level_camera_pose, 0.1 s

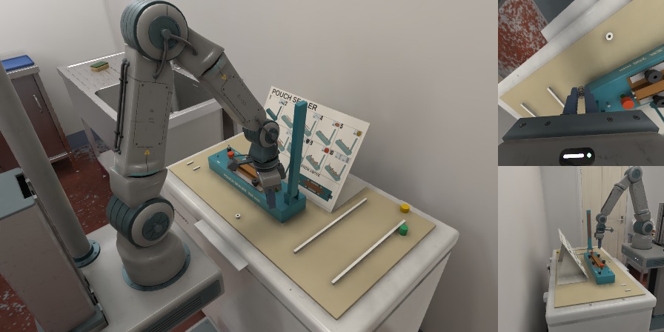R 22 654 734, 8 100 -6, -20 8 98, 12. Base. Camera 764, -4 58 81, 100 6 0
R505664434508600494480508598012 B500500500

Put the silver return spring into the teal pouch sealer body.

R506662441513599489513509599009
